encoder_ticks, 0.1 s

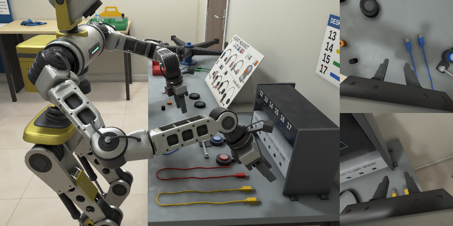R joints 54 38 -44 73 -139 62 23, 669 -307 99, 67 0 -74, 0 -100 0, 42. L joints 64 36 -75 117 -123 101 100, 413 131 70, 23 10 -97, 44 -90 1, 42. Torso joints 386. Base. Camera 434 -986 616, -5 89 -46, 100 7 1
2667,2477,1547,2882,463,2749,2315,42,2779,2461,1200,3375,646,3194,3182,42,386,0,0,2048

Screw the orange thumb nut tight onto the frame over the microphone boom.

2668,2477,1546,2882,462,2749,2315,42,2752,2579,1238,3428,703,3173,3160,42,386,0,0,2048
